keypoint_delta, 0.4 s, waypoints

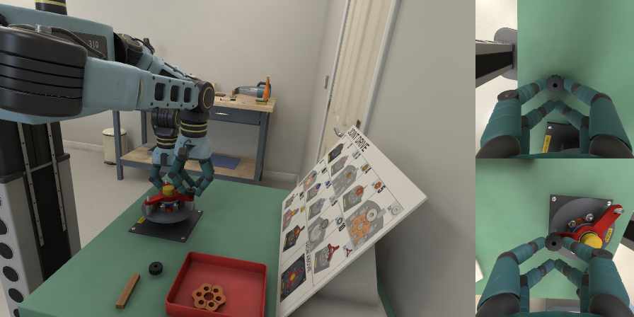R -86 304 607, 0 100 0, -99 0 10, 20, tips 19 -19 130, 19 17 130, -19 6 127, -19 -6 127. L -181 386 750, 0 100 0, 100 0 -2, 20, tips 19 19 131, 19 -17 131, -19 -6 128, -19 7 127. Base. Camera 403, 3 34 94, 100 -9 0

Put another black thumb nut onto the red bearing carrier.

R515500488469499480532499519t500511496i500483494m500495497r500506498 L500500500485500500514500499t500490497i500516494m500503498r500496498 B500500500
